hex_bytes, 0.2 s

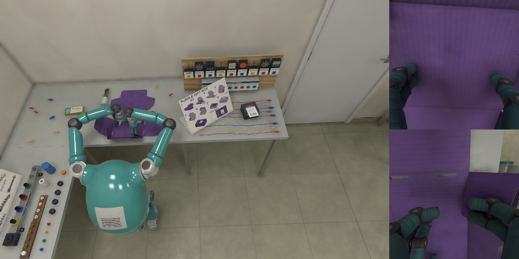R -510 1596 1055, 0 100 0, 2 0 -100, 38, tips 0 -29 130, 12 28 130, -12 26 130. L -621 1628 1120, 0 100 1, -100 0 -2, 117, tips 0 68 146, 12 -66 146, -12 -67 147. Base. Camera 1646, -3 83 55, 100 4 0

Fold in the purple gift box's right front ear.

7F380E7FE800800800B1180080080080080080080080E8028008008008008008002FC800800800800800800800800800800800800
